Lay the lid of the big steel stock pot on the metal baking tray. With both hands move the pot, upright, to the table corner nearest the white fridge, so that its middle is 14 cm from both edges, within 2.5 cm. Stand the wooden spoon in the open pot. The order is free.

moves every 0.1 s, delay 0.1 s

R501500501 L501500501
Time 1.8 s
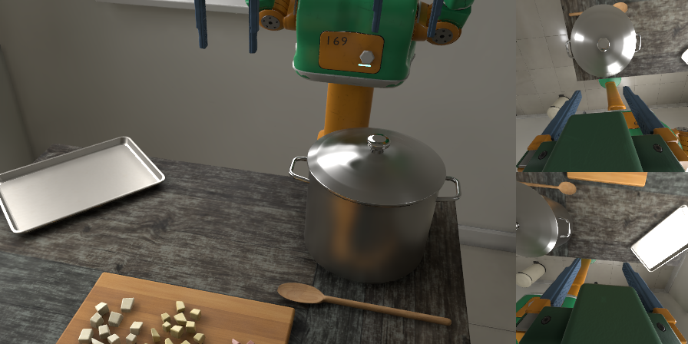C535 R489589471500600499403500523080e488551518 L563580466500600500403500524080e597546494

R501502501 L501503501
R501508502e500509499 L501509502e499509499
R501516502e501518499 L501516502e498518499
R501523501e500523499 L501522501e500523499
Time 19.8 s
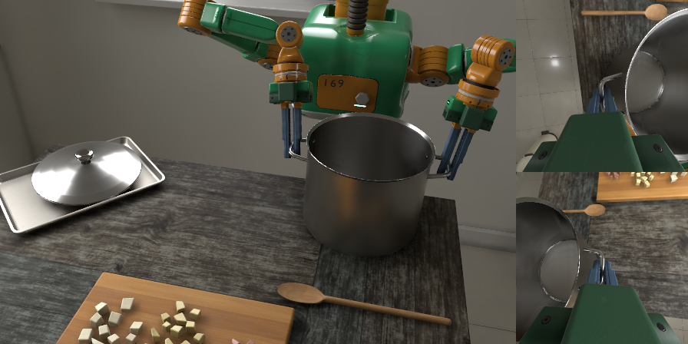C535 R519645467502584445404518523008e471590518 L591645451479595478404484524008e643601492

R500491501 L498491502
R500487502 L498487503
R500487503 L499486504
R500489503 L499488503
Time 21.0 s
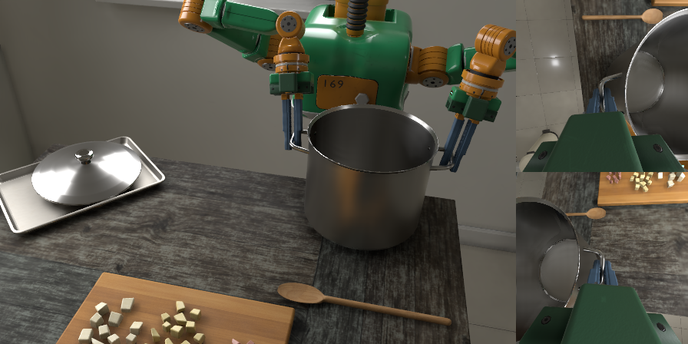C535 R521639465502584446404518524008e475587516 L593639449479595479404484524008e643600493

R529499487 L528500487
R523505490 L523506490
R515508495e515499488 L514509495
R506508500e509500493 L505508500
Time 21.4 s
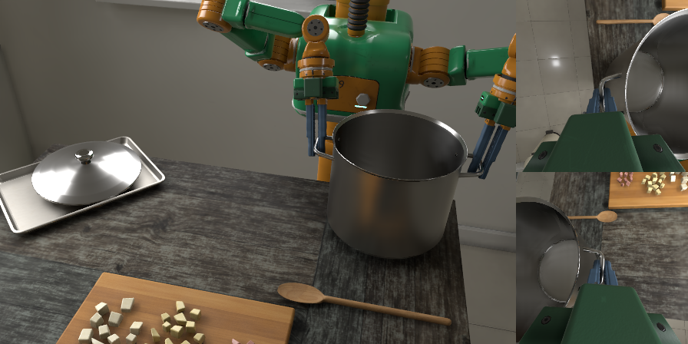C535 R533640459501584446404517524008e483585509 L604641443478595479404483524008e646604494

R500506503e504501496 L499505503
R498505504e502502496 L497504503
R499505503e502502496 L498504503
Re502502497
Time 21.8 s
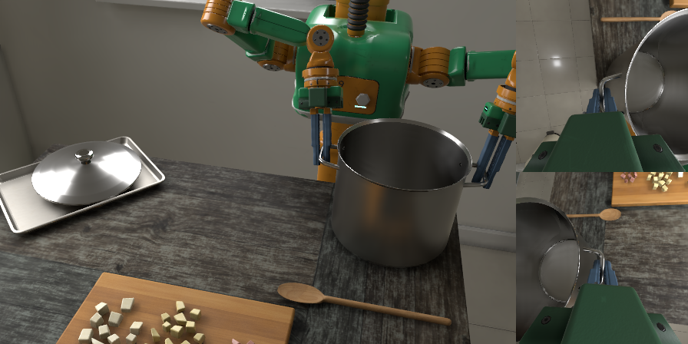C535 R533644459502584445404518524008e484586508 L604645443479595478404484524008e646606495

hold
hold
hold
R500502502500501500516 L499501502500500500516
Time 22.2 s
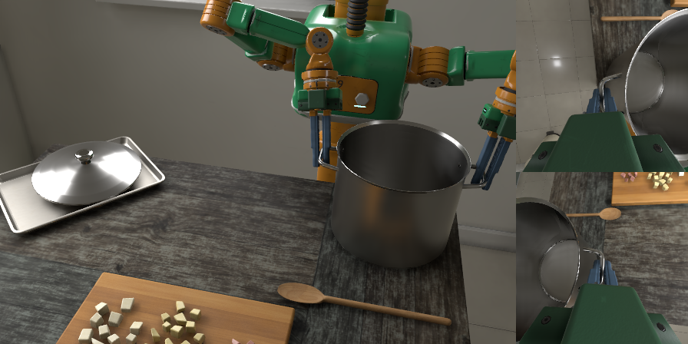C535 R533645459502584445404518523008e484586508 L604645443479595478404484524008e646606494

hold
hold
R499500501
R498496502 L500492501
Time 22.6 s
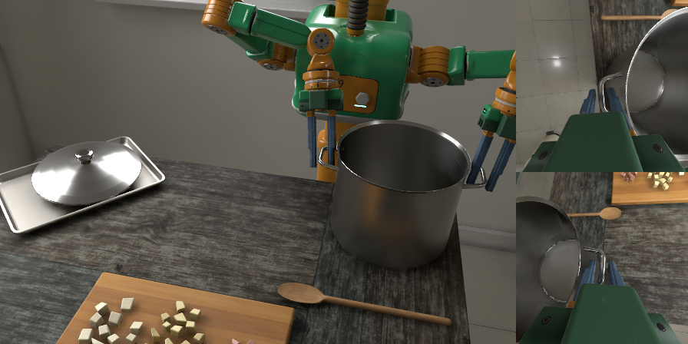C535 R534645459502584445405518524024e484586507 L605645443479595478404484524024e646606494

R497489505 L503477503
R497483508 L505466505
R497479509 L506463506500499500500
R497477508 L506470504503492503500
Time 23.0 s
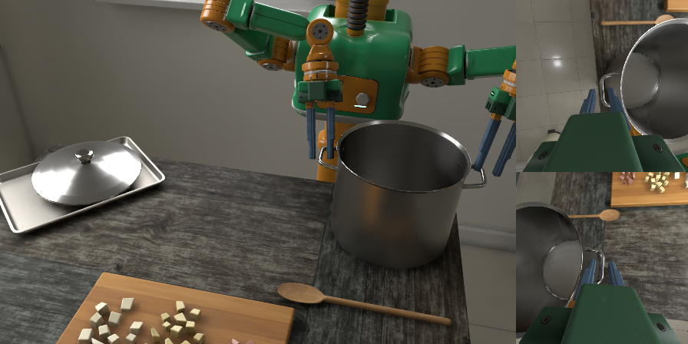C535 R533639461502584445405518524024e483584510 L607633445478595478404483523024e644602494

R497477508 L504484501507482508500e495489499
R498476507 L502496497510475511500
R499475506 L503503494511472512500
R502474505500500500540e506491508 L503509491511470512500
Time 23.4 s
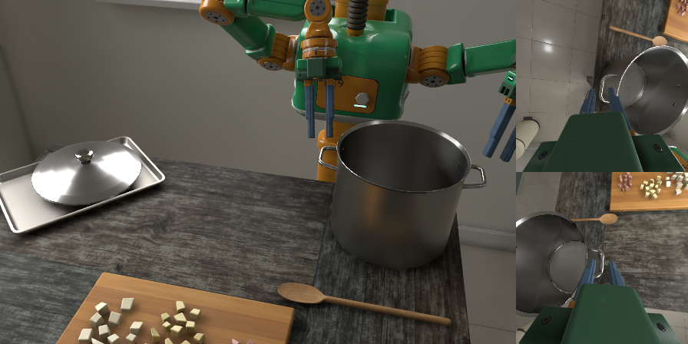C535 R532628464502584445405518524024e483581514 L608630443470594483406468489024e643600494

R505475503500500500540e509490506 L502513488511470511500
R505478502500500499540 L499517484511470511534
R503484502500500498529 L495521480511470511500
R501491502 L490524476511470511500
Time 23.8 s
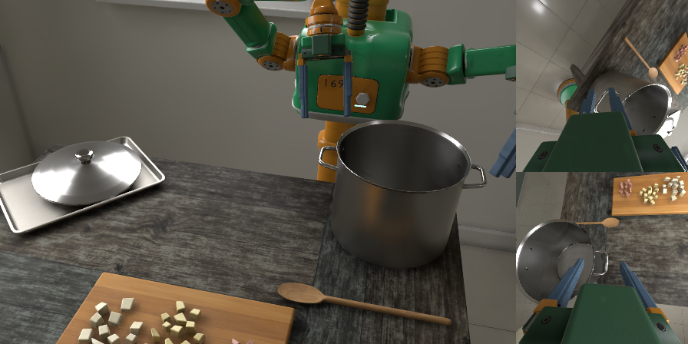C535 R534619465503584446405519524079e485578516 L609636437463591484424460449036e643601492

R500496501 L485527474511470511500
L479529470510470510500
L474531467510471511500
L468531466510471512500
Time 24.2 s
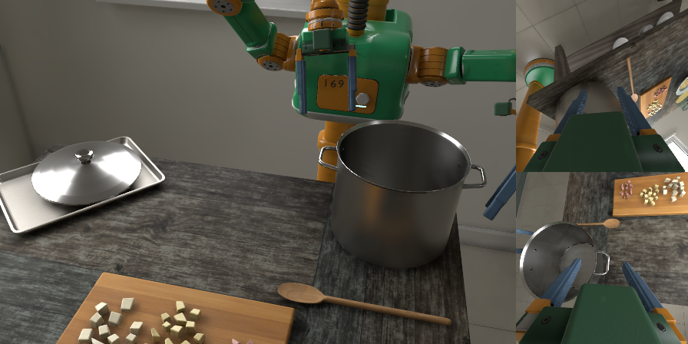C535 R535618465503584446405519524080e486578516 L601648425456588483461463416058e639603486

L463531464509470512500
L458531463509470512500
L455530464509470513500
L456527468509471514500
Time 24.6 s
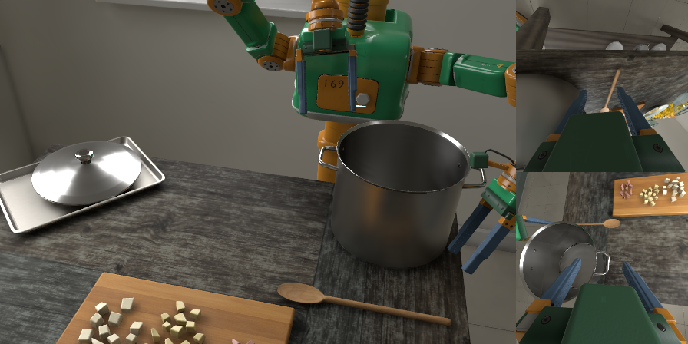C535 R535618465503584445405519524080e486578516 L583663407449582475512478403058e624610472

R499500502 L460524473508472515500
L470518481507476514500
L483511490505482511500
L492505497503489507500
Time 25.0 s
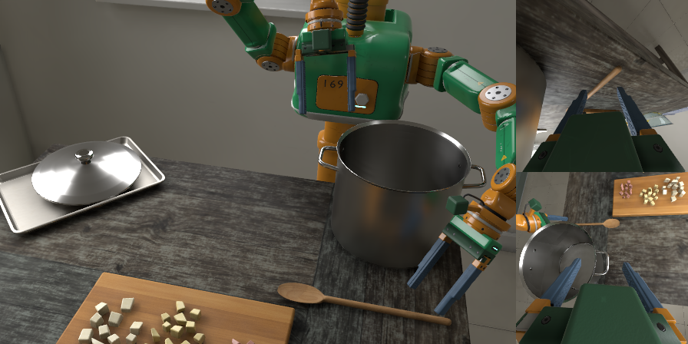C535 R534618465503584446405519524080e486578516 L570672398444576466548496412058e615617468

L497501500501495504500
hold
hold
hold
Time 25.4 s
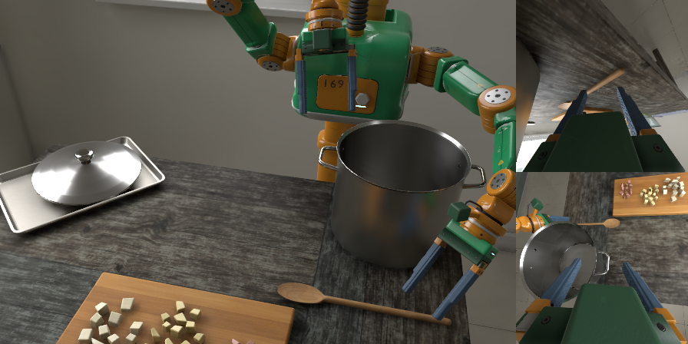C535 R535618465503584446405519524080e486578516 L570672397443574465552499414058e616618468

hold
hold
R499500502 L498499503
L497499503
hold
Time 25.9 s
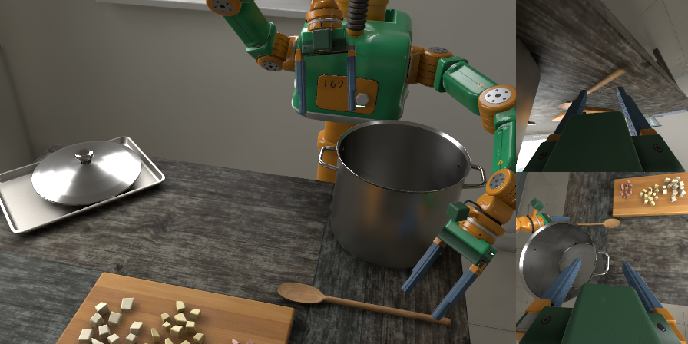C535 R534618465503584446405519524080e486578516 L569672397443574465551499414058e616618468

hold
R499500501
hold
L499501501499499500500
L499503499
L498504499
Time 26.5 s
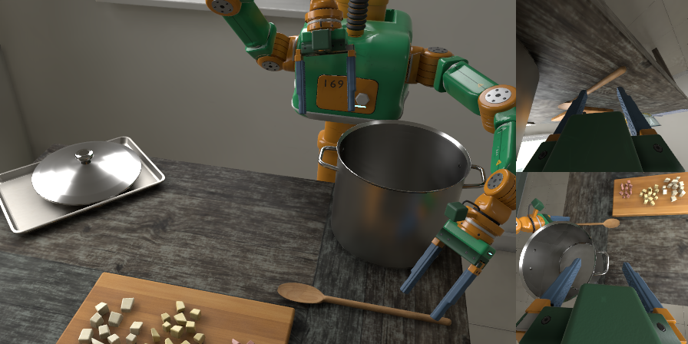C535 R534618465503584446405519524080e486578516 L569673397443574464552498415058e616618468

L498504499499499501500
L499505500
L500505501
L500504502
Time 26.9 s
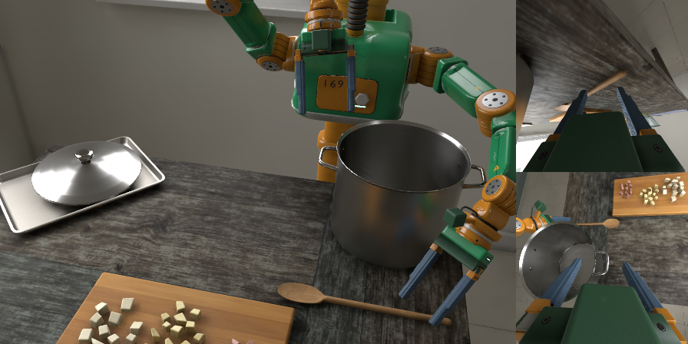C535 R534618465503584446405519524080e486578516 L569675396443573463553498415058e615620467

L499505502
L499505502
L499505502
L500505502
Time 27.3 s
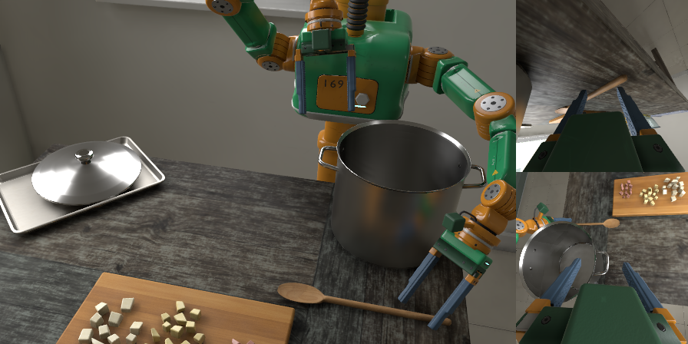C535 R534618465503584446405519524080e486578516 L569677396443573463553498415058e614621467

L500505502
L500499502
hold
hold
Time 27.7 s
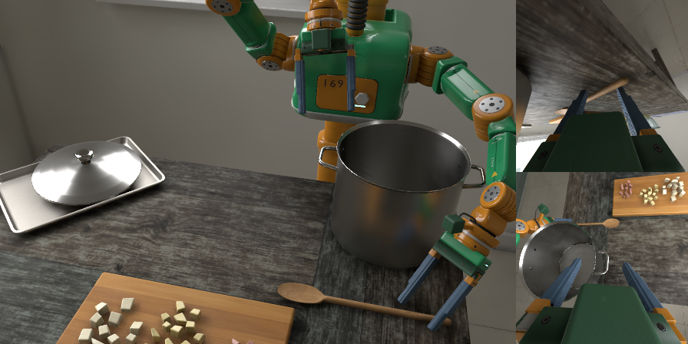C535 R534618465503584446405519524080e486578516 L569678396443573463553498415058e614622467

hold
hold
hold
L500499507500503500500
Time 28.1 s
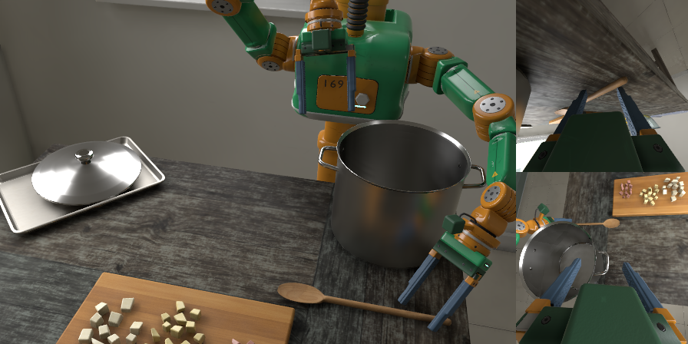C535 R534618465503584446405519524080e486578516 L569678396443573463553498415058e614622467

L501498511500506500491
L504498515499508500500
L507499517499511501481
L508499519500513501500
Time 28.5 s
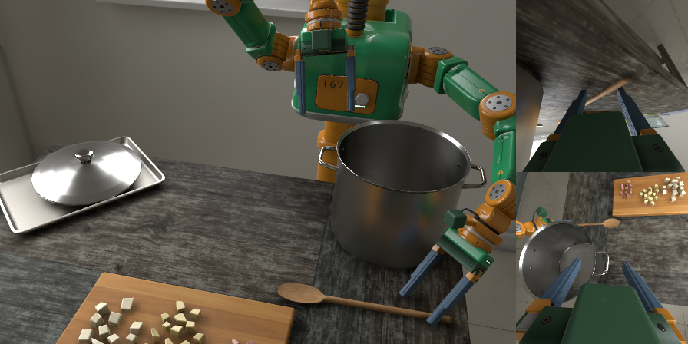C535 R534618465503584446405519524080e486578516 L571677401438572469543497410049e618622468

L508500520500514501479
L507500520500514500500
L506500520500514500500
L504499519500512501500
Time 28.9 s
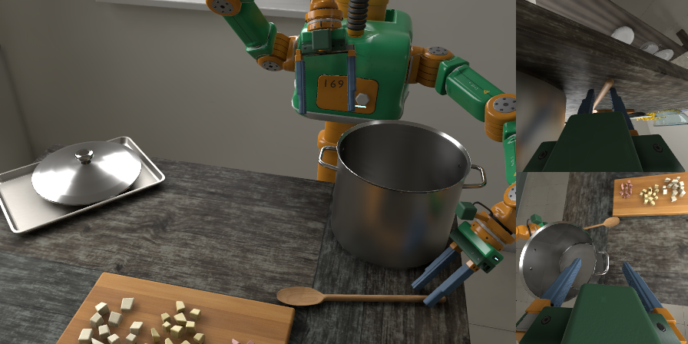C535 R534618465503584446405519524080e486578516 L574677407433572480526497403028e620623469

L504500518500510501500
L502500515500508500500
L501499511500505500500
hold
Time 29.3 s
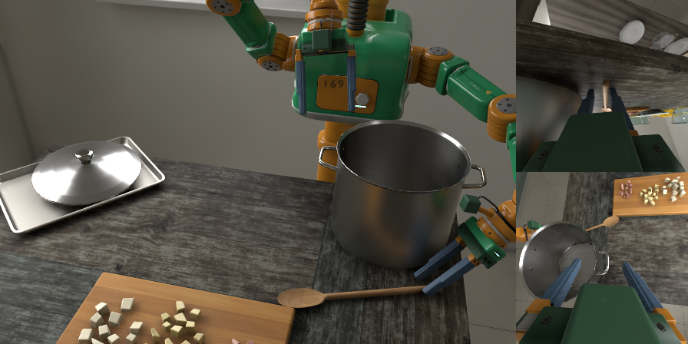C535 R534618465503584446405519524080e486578516 L576677414430571489512496401028e622624470

L499500504500501500500
hold
hold
hold
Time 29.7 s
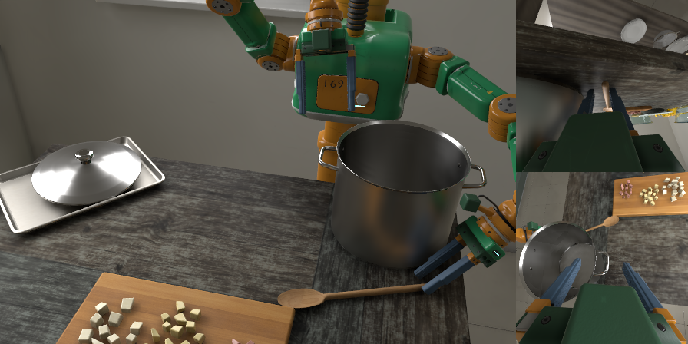C535 R534618465503584446405519524080e486578516 L576677414430570490511496401028e622624470

hold
L500500502
L500502502
L499505502
L499499502
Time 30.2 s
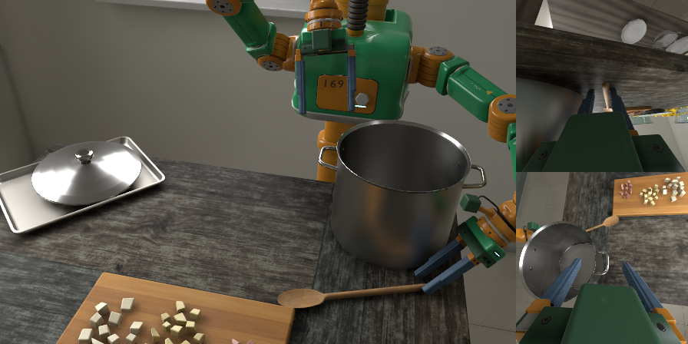C535 R534618465503584445405519524080e486578516 L576678414429570489511496401028e622624470

hold
hold
hold
hold
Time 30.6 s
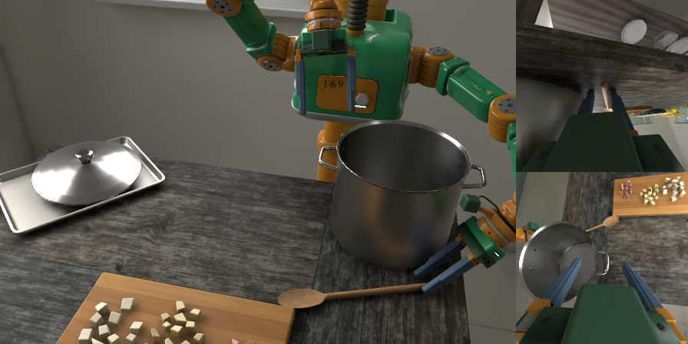C535 R534618465503584446405519524080e486578516 L576678414430570490511497401028e623624470

hold
L499500501500500500472
hold
hold
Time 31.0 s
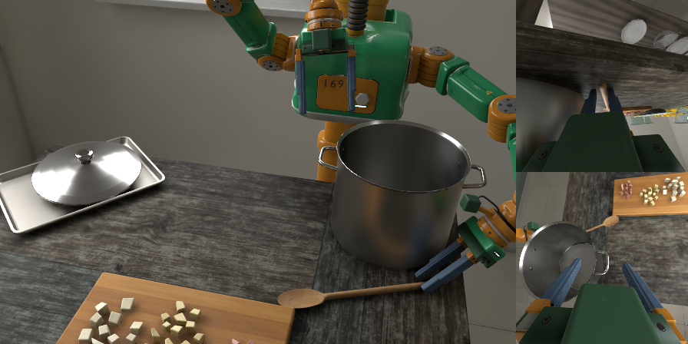C535 R534618465503584446405519524080e486578516 L576678414430570490511497401012e622624470

hold
L499499502
L500493502
L501486502
L502480503
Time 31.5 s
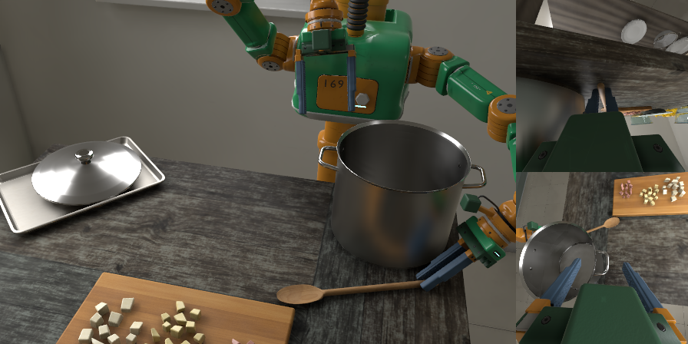C535 R534618465503584446405519524080e486578516 L576676414430571490511497401011e623623470

L503478503
L502484503500500500500
hold
hold
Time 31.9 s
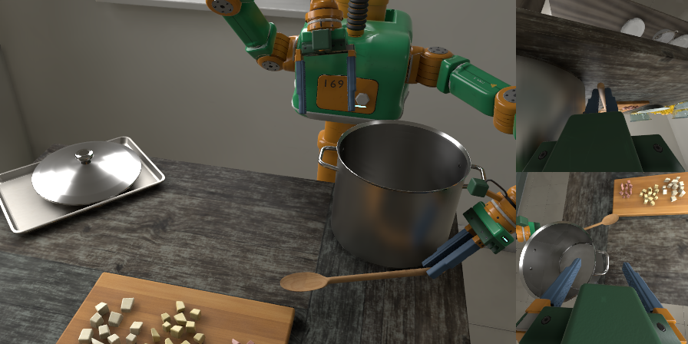C535 R534618465503584446405519524080e486578516 L577669414430571490511497401011e625619471

hold
L500487500492503502500
L501473499485506503500
L503459500482508502500
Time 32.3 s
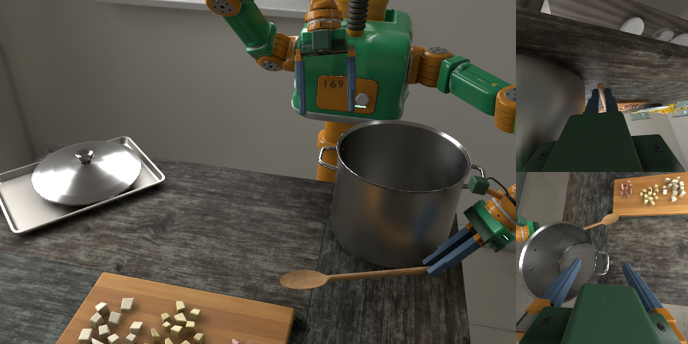C535 R534618465503584446405519524080e486578516 L577666414429569486508489401011e628618473

L505450500481508502500
L506445500481508500500
L507444500482508499500
L508445502484508498500
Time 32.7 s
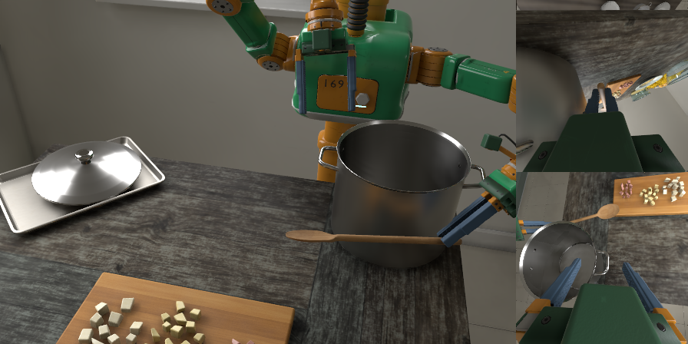C535 R534618465503584446405519524080e486578516 L580644413427564476497462407011e634611478

L509445504484508498500
L509445506484508496500
L509446508483508495500e496477505
L510447511483509494500
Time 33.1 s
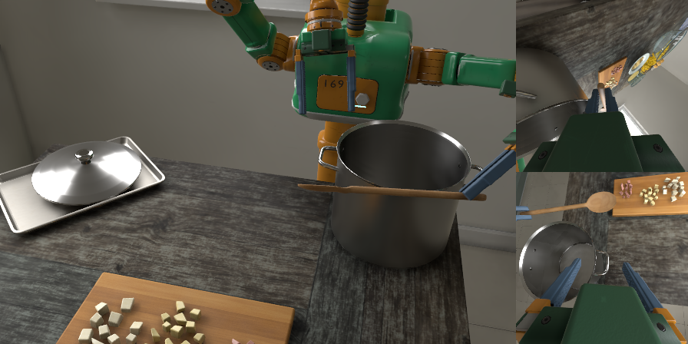C535 R534618465503584446405519524080e486578516 L585621415427562470484442420011e633603480

L510449514482510493500
L509454516482511491500
L508460518483511490500
L508468520484512489500
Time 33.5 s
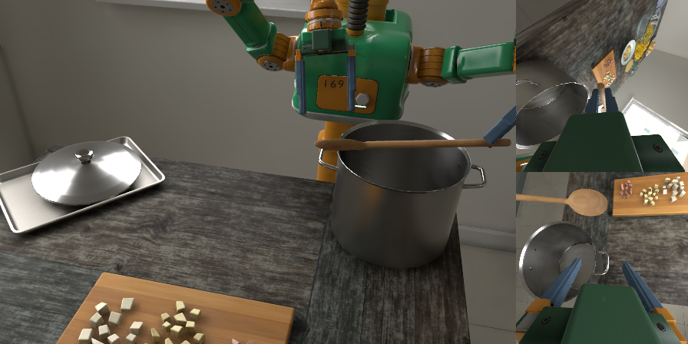C535 R534618465503584446405519524080e486578516 L590601421429562465465427442011e631593483

L507475520484513489500
L505484520485513488500
L504491520485513488500
L503497518486514487500
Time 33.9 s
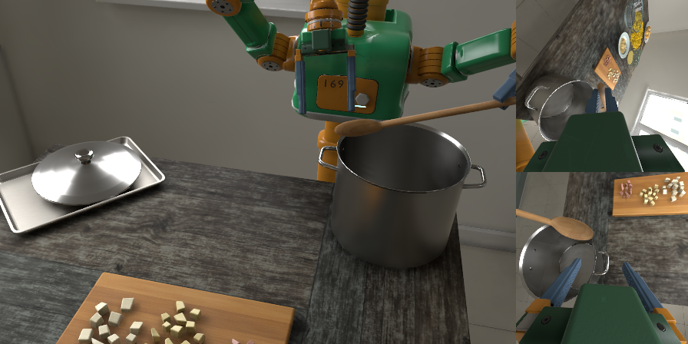C535 R534618465503584446405519524080e486578516 L593591429434565462443424468011e631590487

L502502516487514487500
L501508514488514487500
L500512511488514486500
L499514507488511485500
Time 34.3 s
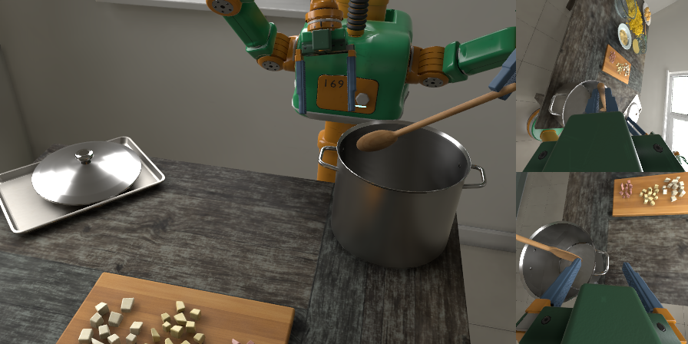C535 R534618465503584446405519524080e486578516 L595593434439569461427432493011e634591489

L498515505489508484500
L496518505489504482500
L495521506488502482500
L499525503490501485500e511509508
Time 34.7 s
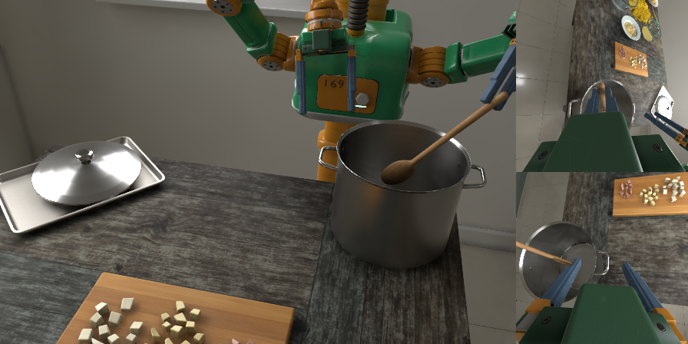C535 R534618465503584446405519524080e486578516 L594601436455576453411456514011e639595492

L504527500494501490500
L505523498
L504517498500500499500
L502512500
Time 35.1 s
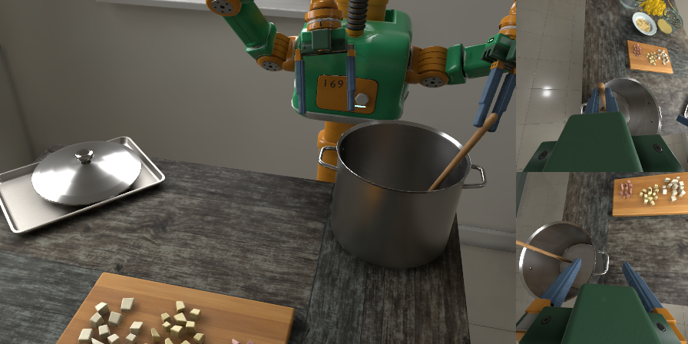C535 R534618465503584446405519524080e486578516 L595611435464577446407468517011e643600494

L499510503
L498505503
hold
hold
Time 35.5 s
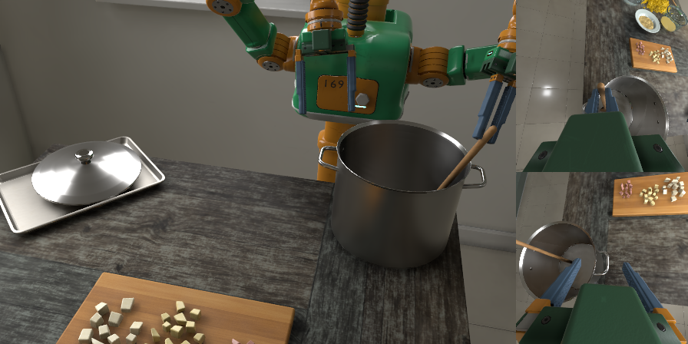C535 R534618465503584446405519524080e486578516 L596614435465577446407469517011e644601494

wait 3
L499500501
hold
hold
L499499501
hold
hold
L499502502
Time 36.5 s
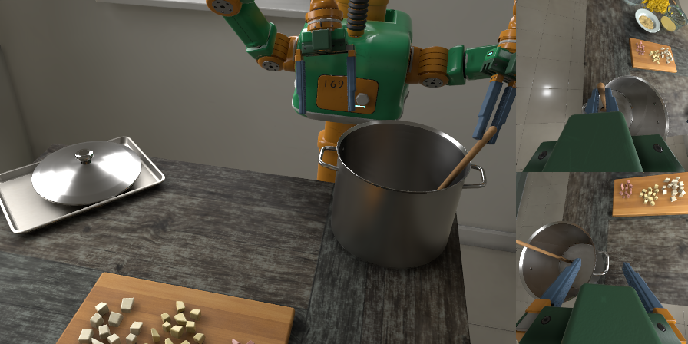C535 R534618465503584446405519524080e486578516 L596614435465577447407469517011e644601494

L499504502
L499505502
L498506503
L498506503
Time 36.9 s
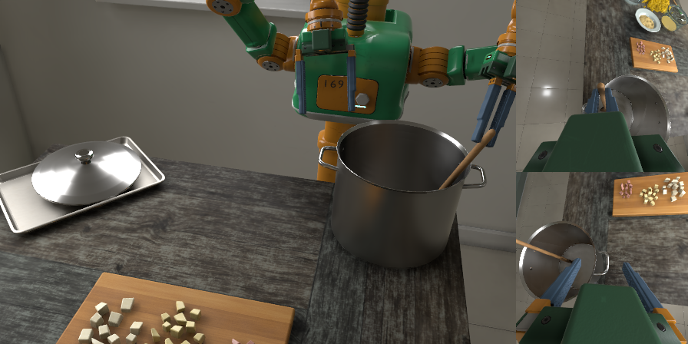C535 R534618465503584446405519524080e486578516 L595616435464576446407468517011e645603495

L499499501
hold
hold
hold
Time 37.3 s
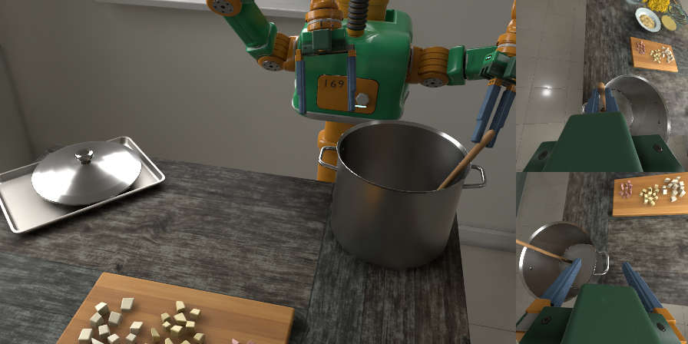C535 R534618465503584446405519524080e486578516 L595616434465577447407469517011e645602494

L500499503
hold
L499500502500500500529
L499500501500500499500
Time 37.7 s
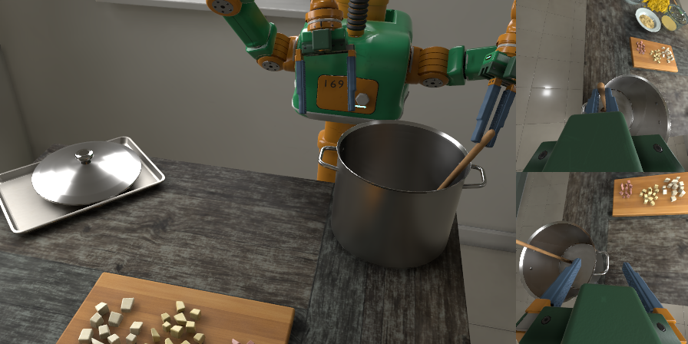C535 R534618465503584445405519524080e486578516 L595616435465577446407469517012e645602494

hold
hold
L499499502
L501496506
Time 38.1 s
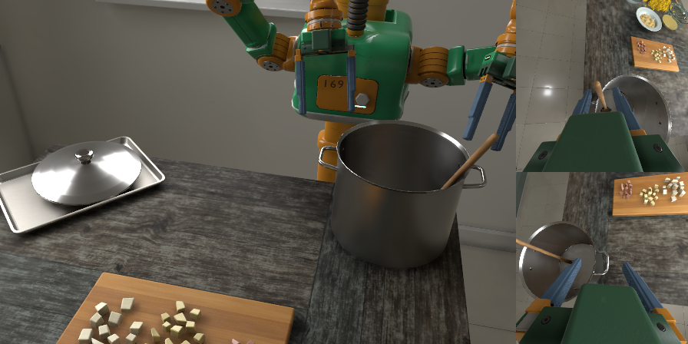C535 R534618465503584446405519524080e486578516 L595616435465577447406469517040e645602494

L502491510
L504484516
L506477523500500500540
L507472528
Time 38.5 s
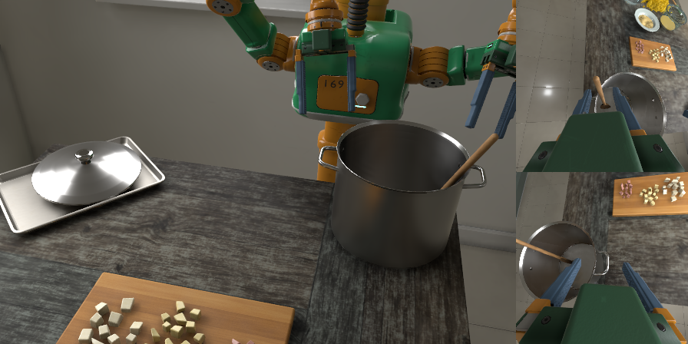C535 R534618465503584446405519524080e486578516 L597611440465577446406469517040e645601495

L508469530
L507473527
L505480521
L502489512
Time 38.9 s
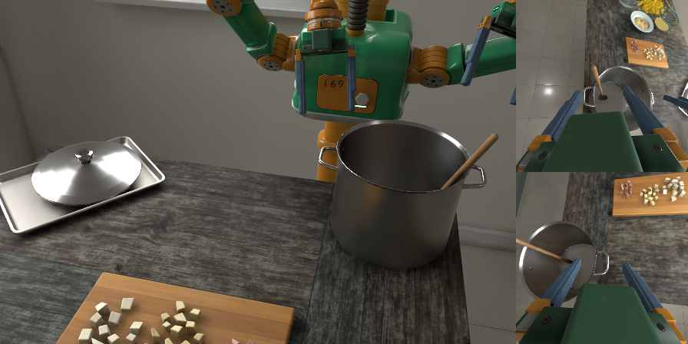C535 R534618465503584446405519524080e486578516 L601599452465577446406469517080e644596498

hold
L499499501
hold
hold
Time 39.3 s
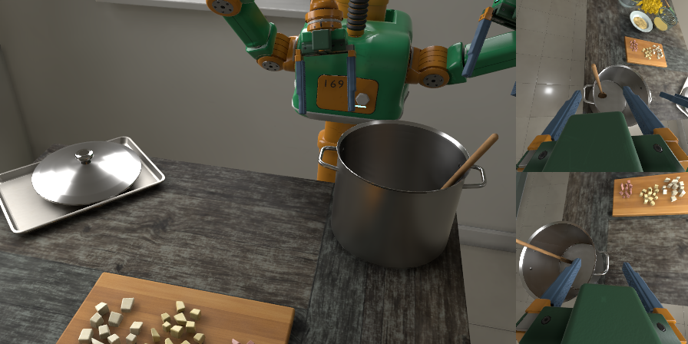C535 R534618465503584446405519524080e486578516 L601598453465577447406469517080e644596498

hold
hold
hold
hold
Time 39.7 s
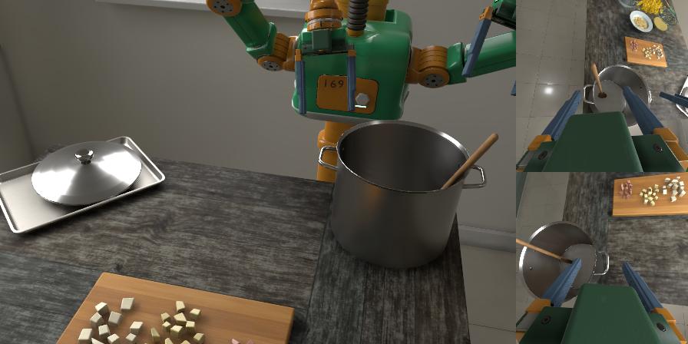C535 R534618465503584446405519524080e486578516 L601598453465577447406469517080e644596498

hold
hold
hold
hold
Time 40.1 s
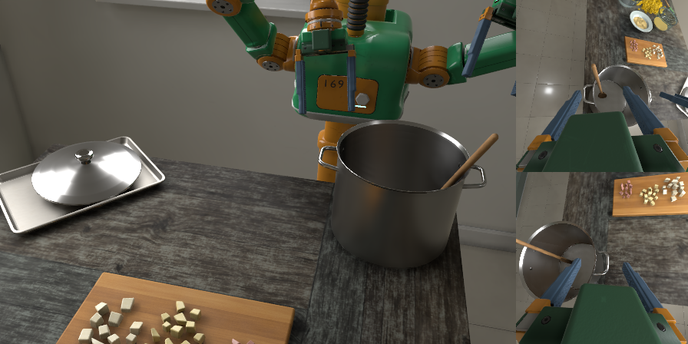C535 R534618465503584446405519524080e486578516 L601598453465577447406469517080e644596498

done
